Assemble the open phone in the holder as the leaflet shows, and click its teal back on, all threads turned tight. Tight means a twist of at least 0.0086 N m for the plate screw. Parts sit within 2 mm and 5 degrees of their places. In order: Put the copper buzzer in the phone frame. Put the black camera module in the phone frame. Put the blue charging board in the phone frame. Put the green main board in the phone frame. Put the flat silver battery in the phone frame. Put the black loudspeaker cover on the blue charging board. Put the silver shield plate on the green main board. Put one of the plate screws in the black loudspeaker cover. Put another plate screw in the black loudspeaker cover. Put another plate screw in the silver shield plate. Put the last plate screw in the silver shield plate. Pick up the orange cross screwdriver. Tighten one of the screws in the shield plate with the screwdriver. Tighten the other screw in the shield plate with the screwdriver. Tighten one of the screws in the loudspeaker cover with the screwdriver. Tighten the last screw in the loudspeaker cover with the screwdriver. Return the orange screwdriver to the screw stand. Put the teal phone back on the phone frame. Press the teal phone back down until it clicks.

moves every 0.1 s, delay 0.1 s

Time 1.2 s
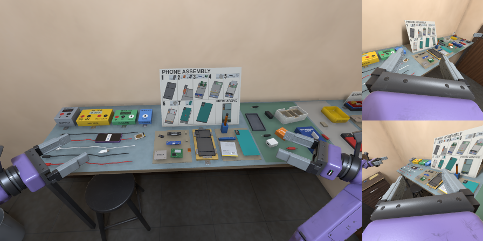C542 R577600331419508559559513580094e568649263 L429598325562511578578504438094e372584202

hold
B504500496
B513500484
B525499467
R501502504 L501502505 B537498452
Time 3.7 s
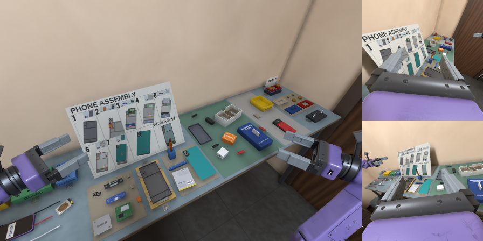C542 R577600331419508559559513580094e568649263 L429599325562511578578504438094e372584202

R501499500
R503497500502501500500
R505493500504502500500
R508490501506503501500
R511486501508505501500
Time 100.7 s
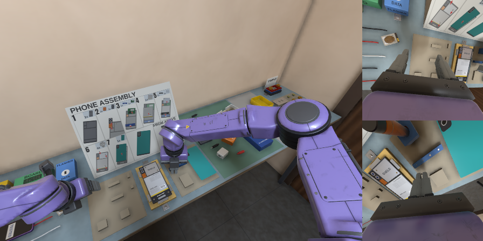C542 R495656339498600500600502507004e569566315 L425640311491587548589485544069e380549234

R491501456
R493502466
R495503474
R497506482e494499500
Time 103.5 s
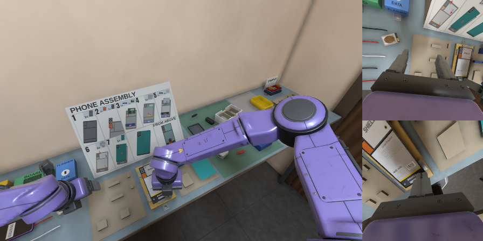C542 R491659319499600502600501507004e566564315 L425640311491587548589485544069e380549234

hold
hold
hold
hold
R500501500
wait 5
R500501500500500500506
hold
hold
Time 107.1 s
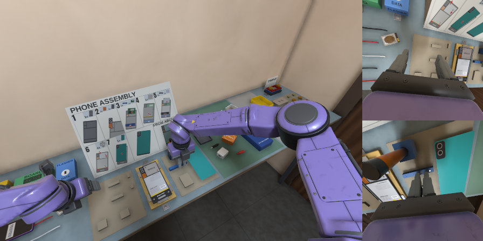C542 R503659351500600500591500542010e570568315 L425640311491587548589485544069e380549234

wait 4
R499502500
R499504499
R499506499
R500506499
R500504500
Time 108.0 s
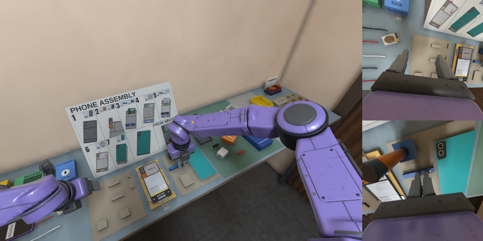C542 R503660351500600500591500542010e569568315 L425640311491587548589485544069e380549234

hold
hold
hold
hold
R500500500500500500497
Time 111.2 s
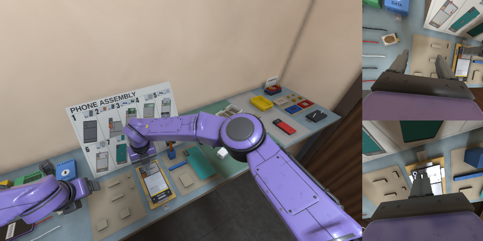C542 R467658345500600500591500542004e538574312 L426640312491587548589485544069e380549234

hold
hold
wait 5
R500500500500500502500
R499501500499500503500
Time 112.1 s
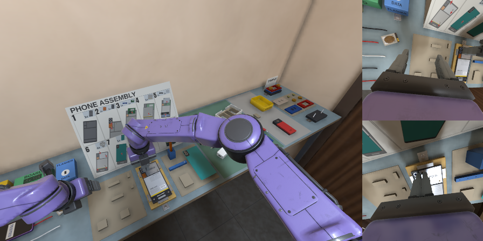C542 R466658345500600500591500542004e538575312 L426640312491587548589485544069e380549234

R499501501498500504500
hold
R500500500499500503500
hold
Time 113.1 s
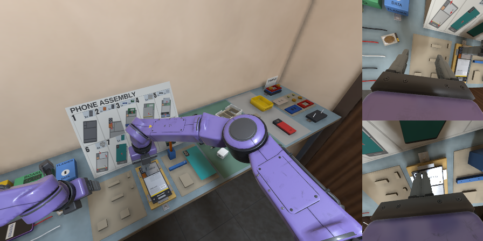C542 R466659346495600498590505542004e540576313 L426640312491587548589485544069e380549234

hold
R500500500499500499500
hold
R500500500499500499500
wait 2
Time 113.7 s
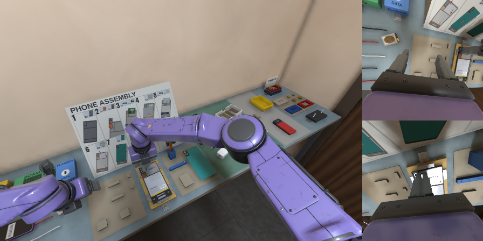C542 R466659346496600497591505542004e540576313 L426640311491587548589485544069e380549234

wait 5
R501500499501500501500
hold
hold
R500500500
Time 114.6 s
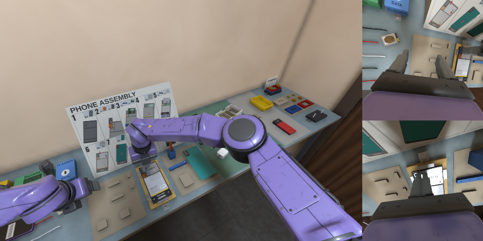C542 R466659345496600498590505542004e540576313 L426640312491587548589485544069e380549234

hold
hold
hold
hold
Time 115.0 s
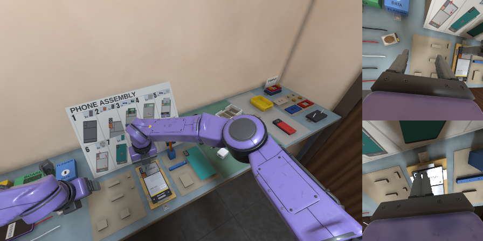C542 R466659346495600498590505542004e540576313 L426640312491587548589485544069e380549234

hold
R500500500499500499500
hold
hold
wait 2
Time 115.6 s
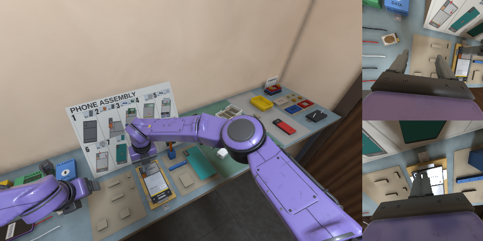C542 R466659346496600497591505542004e539576313 L426640311491587548589485544069e380549234

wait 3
R500501500
R501502500
R501503500
hold
hold
R500500500
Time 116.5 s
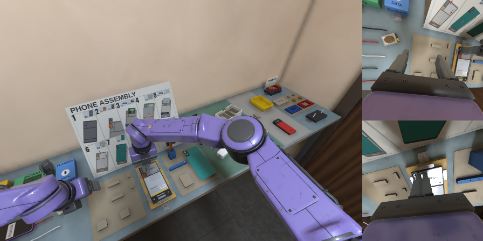C542 R466660346496600497591505542004e539576313 L426640312491587548589485544069e380549234

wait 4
R500500500500500500510
R500500500500500500506
hold
hold
hold
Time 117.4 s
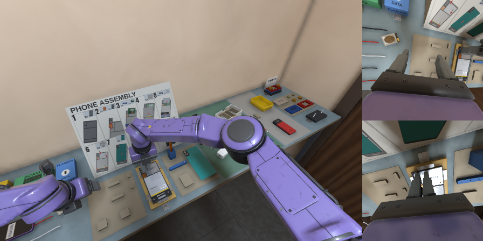C542 R466659346496600497591505542010e539576313 L426640312491587548589485544069e380549234

hold
hold
hold
hold
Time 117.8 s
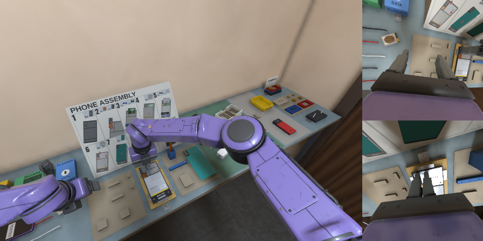C542 R466659346496600497591505542010e539576313 L426640312491587548589485544069e380549234

hold
hold
hold
R501500501502494498500
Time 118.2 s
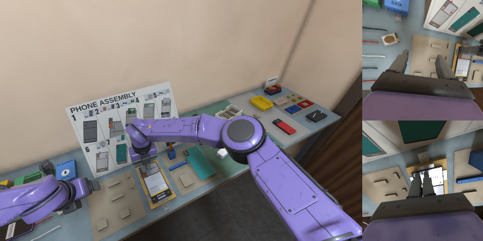C542 R466659346496600497591505542010e539576313 L426640312491587548589485544069e380549234

R502499501503489496500
R502499501503489496500
R501500501
hold
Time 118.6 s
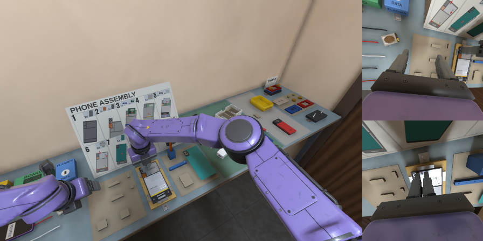C542 R466659346499600499587501550010e538576312 L425640311491587548589485544069e380549234

hold
hold
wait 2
R500498499
R500496500
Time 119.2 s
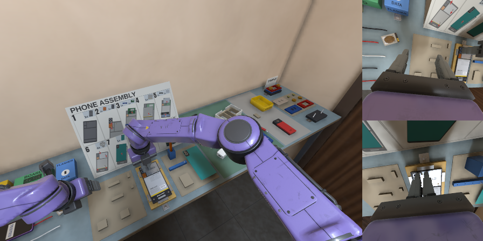C542 R467659346500600500586500552010e538576312 L426640312491587548589485544069e380549234

R500492501
R501489502500498500500
R501490503500489500500
R501493504500479500500
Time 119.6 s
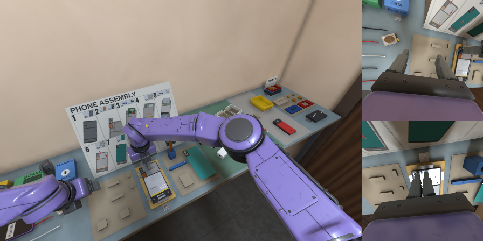C542 R467657346500600500585500553010e538575312 L426640312491587548589485544069e380549234

R501497504500468500500
R501499504500460500500
R501500503500456500500
R501501503500454500500
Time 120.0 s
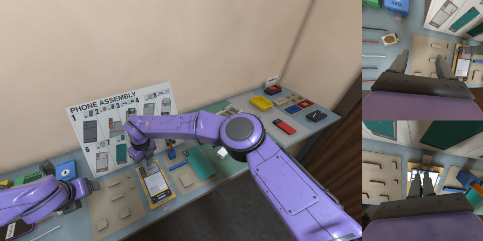C542 R467656348500600500560500580010e538574312 L426640311491587548589485544069e380549234

R501501503500453500500
R501501503500453500500
R501500504500453500500
R501500503500454500500
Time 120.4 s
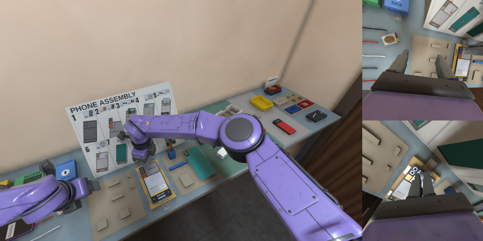C542 R467656349500600500505500600010e538575312 L426640311491587548589485544069e380549234

R501500503500459500500
R501501503500465500500
R501501503500474500500
R500501502500482500500
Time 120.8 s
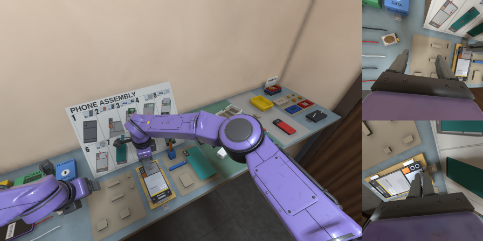C542 R467656350500600500466500594010e538575312 L426640312491587548589485544069e380549234

R500500501
hold
hold
hold
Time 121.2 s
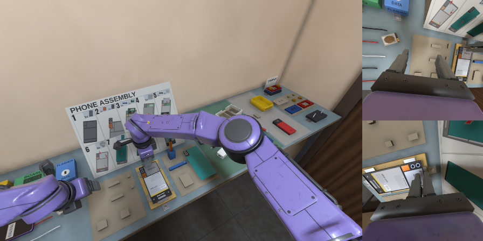C542 R467656350500600500456500590010e537575312 L426640312491587548589485544069e380549234

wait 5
R500501500500502500500
R500502499500504500500
R500503499500507500500
R501503499500510500500
R501503499500511500500
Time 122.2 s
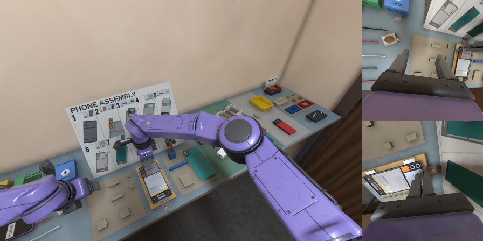C542 R467657350500600500460500592010e537575312 L426640312491587548589485544069e380549234

R501504499500510500500
R500505499500507500500
R500506500
R500505500
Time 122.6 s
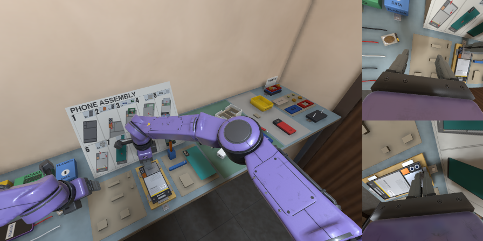C542 R468658350500600500470500595010e538576312 L425640312491587548589485544069e380549234

hold
hold
R500501500500500500496
hold
hold
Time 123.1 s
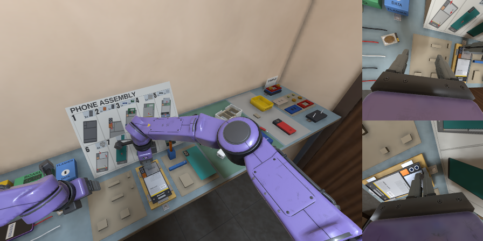C542 R468659350500600500471500596003e537577312 L425640312491587548589485544069e380549234

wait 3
R500500500
R501499499
R502499498
R504499496
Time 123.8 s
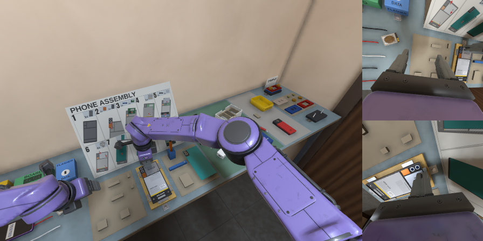C542 R468659350500600500471500596004e537577312 L426640311491587548589485544069e380549234

R506499494
R507499493
R507500494
R505501496
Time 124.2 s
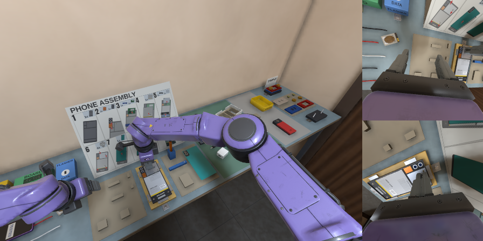C542 R469659348500600500471500596004e540575313 L425640312491587548589485544069e380549234

hold
hold
R500500499
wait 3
R500500500500500500505
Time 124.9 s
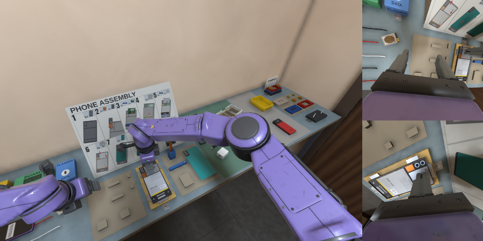C542 R470659347500600500471500596004e541575313 L426640312491587548589485544069e380549234

hold
hold
hold
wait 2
R500500501500493500500
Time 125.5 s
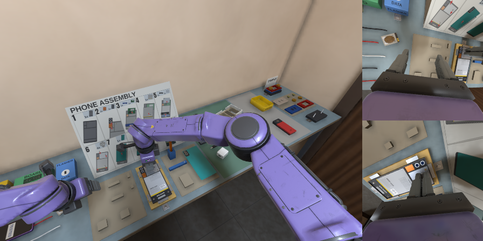C542 R470659347500600500471500596008e541575313 L426640312491587548589485544069e380549234

R501501501500486500500
R501501501500486500500
hold
hold
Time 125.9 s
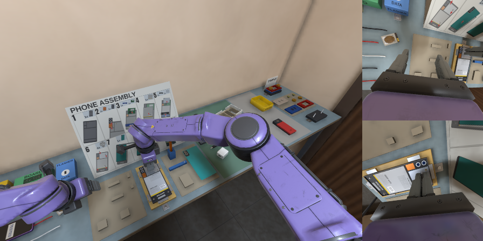C542 R471659347500600500459500591008e541575313 L426640312491587548589485544069e380549234

hold
hold
hold
R500500500
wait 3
R500499500500500499500
hold
R500500500500500500500
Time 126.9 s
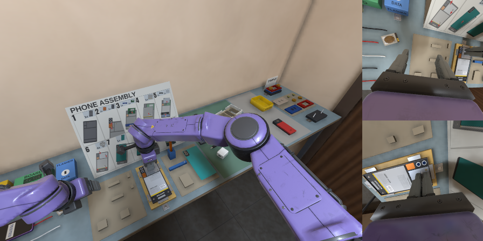C542 R471659347501600500458500591008e541575313 L425640311491587548589485544069e380549234

hold
hold
hold
hold
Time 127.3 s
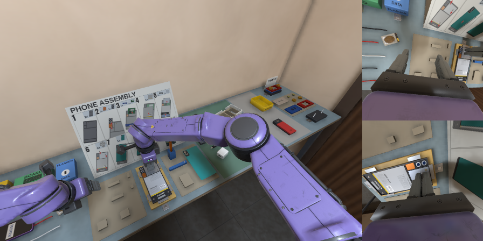C542 R471660347500600500458500591008e541575313 L426640312491587548589485544069e380549234

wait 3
R500500500500500500503
R500500500500500500503
R500500500500500500497
hold
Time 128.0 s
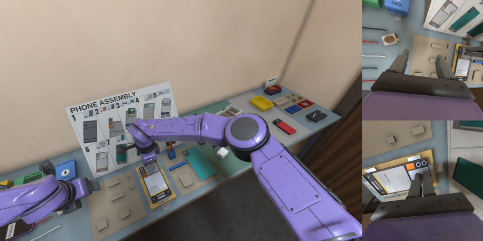C542 R471660347500600500458500591003e541575313 L426640312491587548589485544069e380549234

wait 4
R500498500
R500496500
R501491500
R503488499500501500500e505489500
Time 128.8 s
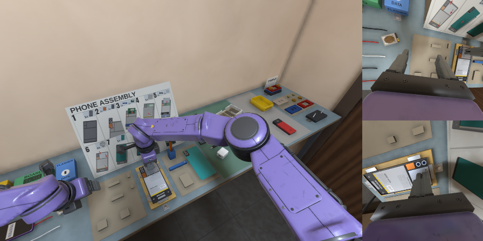C542 R471659347500600500458500591004e541575313 L426640311491587548589485544069e380549234

R510488498500507500500e511487502
R518491496500515500500e519485503
R522495496500527500500
R522498496500536501500
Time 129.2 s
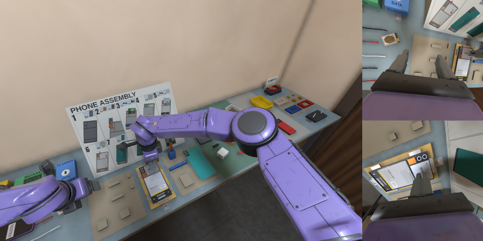C542 R474656347500600500467500594004e544571314 L426640312491587548589485544069e380549234

R520499496500543500500
R518500496499546500500
R517500496499547500500
R517501497500547500500
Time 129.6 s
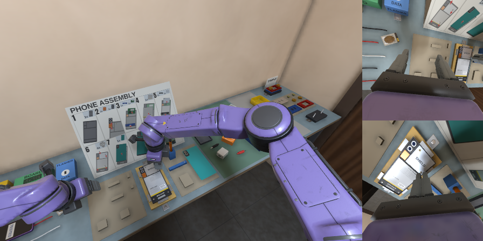C542 R481655345500600500515500599004e551569315 L425640312491587548589485544069e380549234

R517500497500547500500
R518500497500547500500
R518500496500544500500
R518501497500539500500
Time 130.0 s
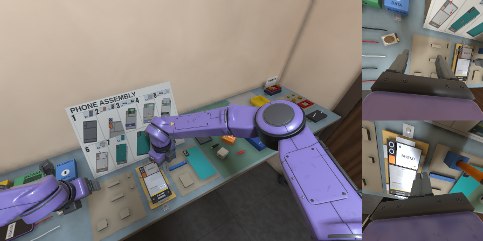C542 R486655345500600500563500577004e557568315 L425640312491587548589485544069e380549234

R517502497500530500500
R516503496500522500500
R516505496500513499500
R515507497
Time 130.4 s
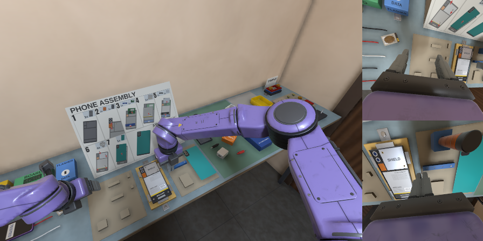C542 R492656343500600500586500552004e563567316 L425640311491587548589485544069e380549234

R511509498
R506510499
R503508499
hold
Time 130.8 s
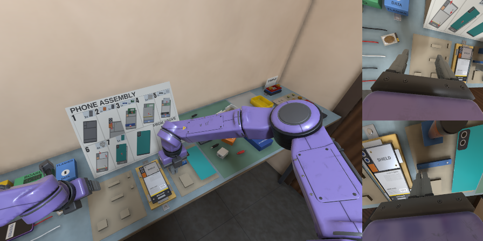C542 R495659343501600500587499549004e566567316 L425640312491587548589485544069e380549234

R500502500500500501500
hold
hold
hold
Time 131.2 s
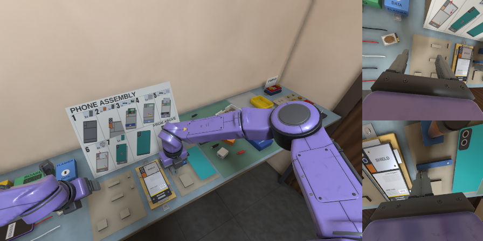C542 R496660343500600500587500549004e566568316 L426640312491587548589485544069e380549234

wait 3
R500501500
R500503500
R499505501
R499505501
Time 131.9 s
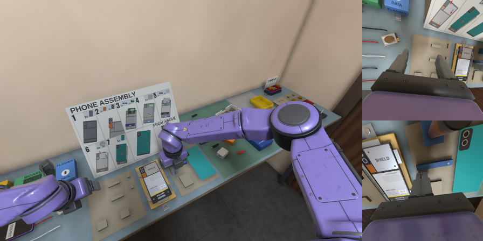C542 R495660343500600500587500549004e566568316 L425640312491587548589485544069e380549234

R499503502
R499501502
hold
R499499501
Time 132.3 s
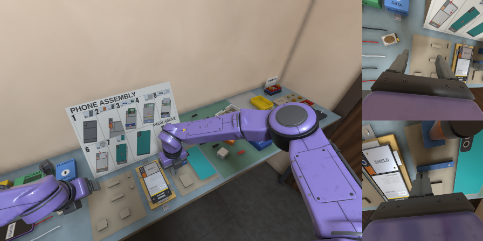C542 R495661343500600500587500549004e565569316 L425640312491587548589485544069e380549234

R499498502
hold
R499498502
R499498502
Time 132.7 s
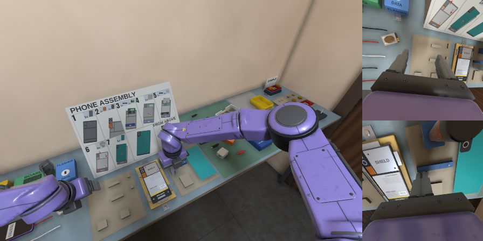C542 R495661344500600500587500549004e565569316 L425640312491587548589485544069e380549234

hold
R499499502
R499499501
hold
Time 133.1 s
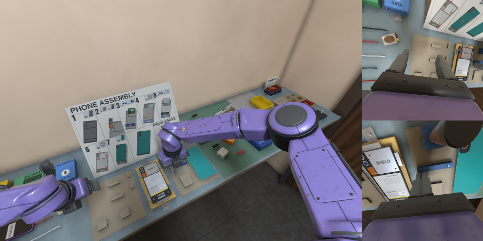C542 R495661344500600500587500549004e565569316 L425640312491587548589485544069e380549234

R500500499
R501500498
R501498498
R501495499
